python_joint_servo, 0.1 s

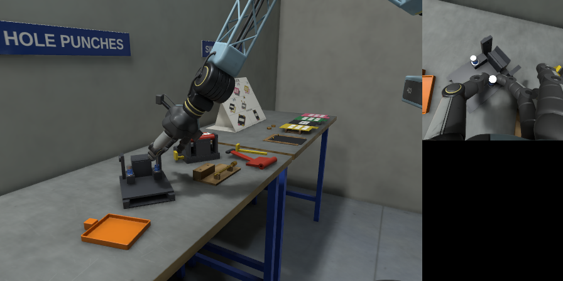R joints -11 52 11 100 -119 25 -138, 880 198 115, 66 -7 -75, -8 -100 2, 10, tips 0 -18 176, 30 99 175, 0 16 178, -30 105 172. Torso joints 616. Base. Camera 488 941 378, 28 -92 -26, -96 -29 -1
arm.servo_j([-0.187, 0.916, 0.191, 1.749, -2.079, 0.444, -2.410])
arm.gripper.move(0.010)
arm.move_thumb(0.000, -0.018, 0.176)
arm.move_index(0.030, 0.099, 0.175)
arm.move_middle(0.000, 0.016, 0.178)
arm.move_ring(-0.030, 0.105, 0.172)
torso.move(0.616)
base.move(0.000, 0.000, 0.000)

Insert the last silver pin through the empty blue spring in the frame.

arm.servo_j([-0.184, 0.926, 0.194, 1.746, -2.093, 0.449, -2.399])
arm.gripper.move(0.000)
arm.move_thumb(0.000, -0.009, 0.172)
arm.move_middle(0.000, 0.001, 0.172)
arm.move_ring(-0.030, 0.109, 0.170)
